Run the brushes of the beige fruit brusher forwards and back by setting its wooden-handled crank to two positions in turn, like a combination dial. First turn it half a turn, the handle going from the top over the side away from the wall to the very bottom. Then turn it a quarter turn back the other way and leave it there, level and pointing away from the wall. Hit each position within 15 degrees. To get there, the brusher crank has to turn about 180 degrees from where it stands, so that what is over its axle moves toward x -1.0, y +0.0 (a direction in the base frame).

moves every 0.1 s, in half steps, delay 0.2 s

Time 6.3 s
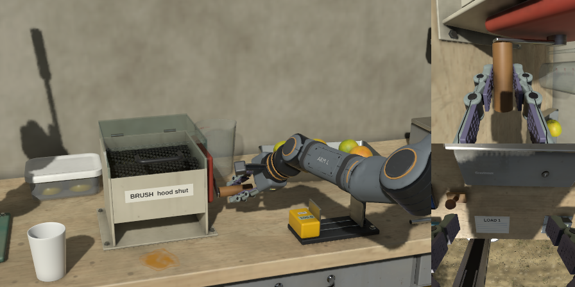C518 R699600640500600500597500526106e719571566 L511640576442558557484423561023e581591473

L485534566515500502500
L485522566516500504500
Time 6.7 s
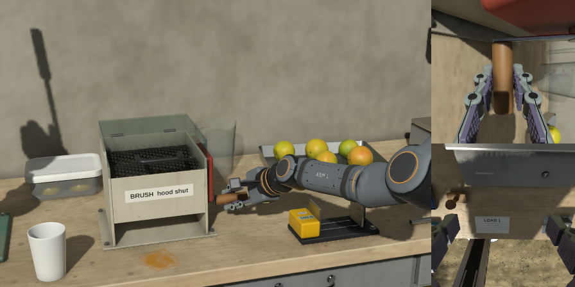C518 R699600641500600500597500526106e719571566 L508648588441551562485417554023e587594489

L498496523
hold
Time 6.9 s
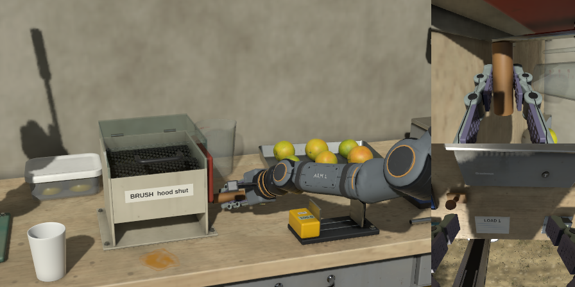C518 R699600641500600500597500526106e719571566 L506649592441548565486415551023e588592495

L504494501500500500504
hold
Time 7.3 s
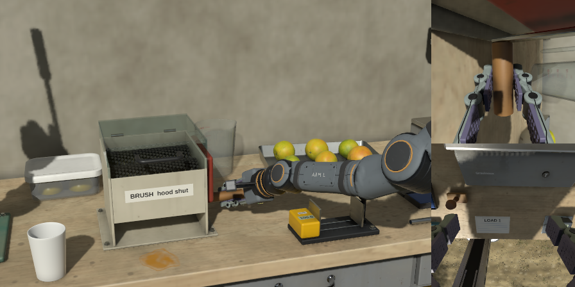C518 R699600640500600500597500526106e719571566 L506649593441548565486415551022e588592496

hold
L507494490498500501500
L510492476496500499500
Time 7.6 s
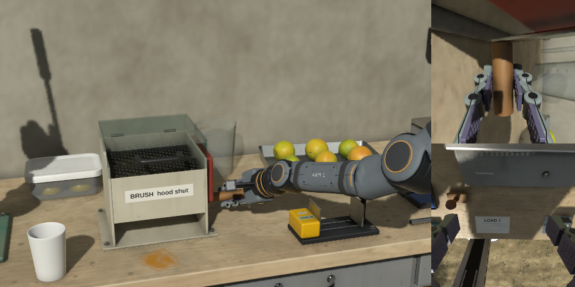C518 R699600640500600500597500526106e719571566 L506649593441548565486415551022e588592496

L516486452489500497500
L522476430484498496500
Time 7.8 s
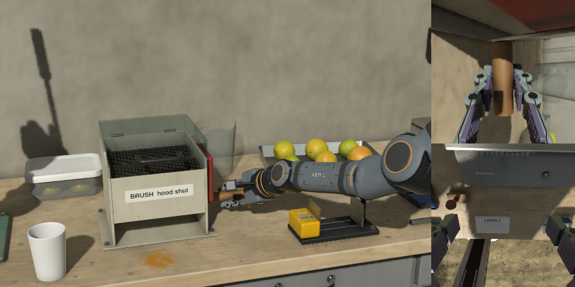C518 R698600641500600500597500526106e719571566 L506649593441549564486416552022e588593495

L525460418482498497500
L524448421484500496500
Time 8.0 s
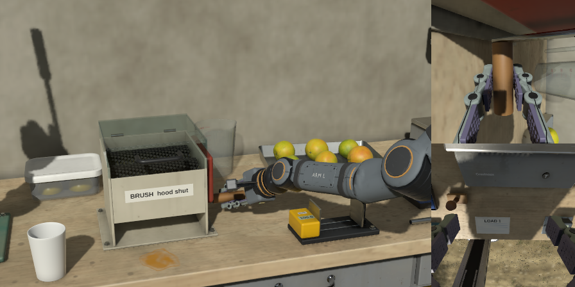C518 R698600641500600499597500526106e719571566 L508648587442553562485419556023e586594487

L520436432485500498500
L516428446485500498500
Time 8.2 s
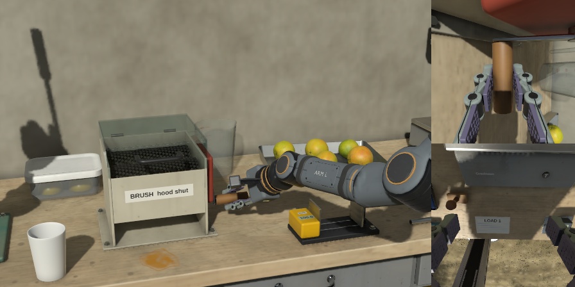C518 R699600640500600500597500526106e719571566 L510644580443558558483422560023e584593478

L513426459485500500500
L510426470487500499500
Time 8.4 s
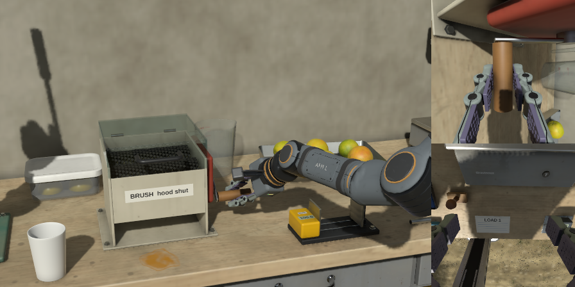C518 R699600640500600500597500526106e719571566 L511638575444561555482426564023e580589471

L507438481492500500500
L506454490
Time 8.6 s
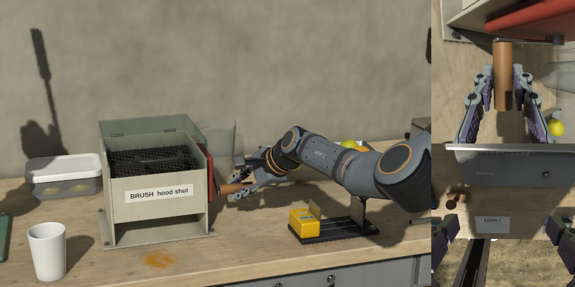C518 R698600641500600499597500526106e719571566 L512632572445565552482429568023e576585467

L503472495
L503484497501500502500
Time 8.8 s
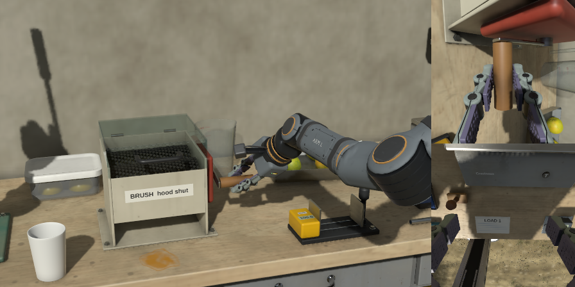C518 R698600641500600500597500526106e719571566 L512628571445566551481431570023e573582466

hold
hold
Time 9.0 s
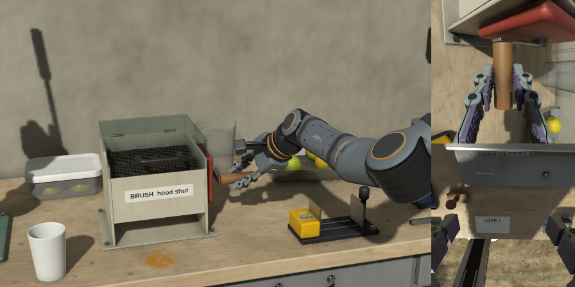C518 R699600640500600500597500526106e719571566 L513627571445566551481431569023e573581466

L501494498
L501494498501500502540
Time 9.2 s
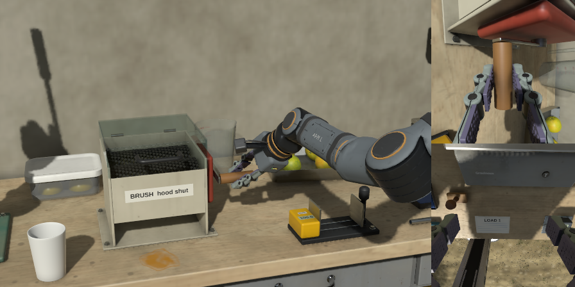C518 R699600641500600500597500526106e719571566 L513627571445566551481431570023e573581466

L503494497501500502540
L503492497502500501540
L505496495502498499540
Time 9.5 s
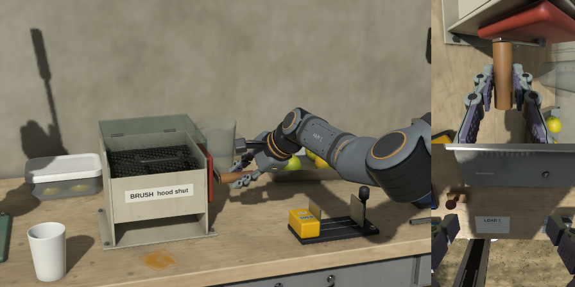C518 R699600641500600500597500526106e719571566 L512627571444566551482431570027e573581466

L507496494500498500540
L514492492496498501540
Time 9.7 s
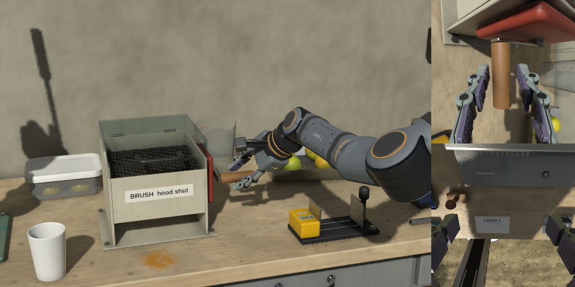C518 R699600640500600500597500526106e719571566 L513626571444565551482430569050e573581466

L524484489493496504540
L543470482488492508528
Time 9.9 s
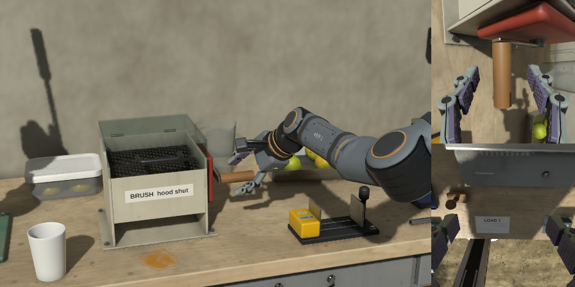C518 R699600641500600500597500526106e719571566 L513626571444566550481431570077e573581465

L559458475482488511500
L572450467481484514500
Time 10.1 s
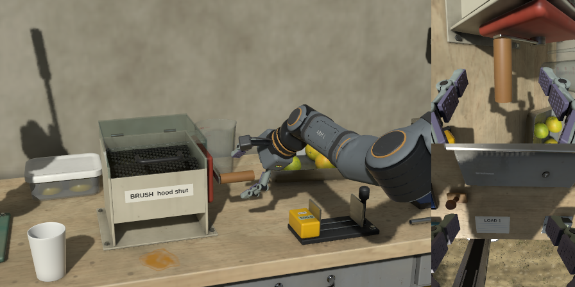C518 R699600641500600500597500526106e719571566 L516625570442566547481433571104e573581464

L572450467479484514500
L559460473482486511500
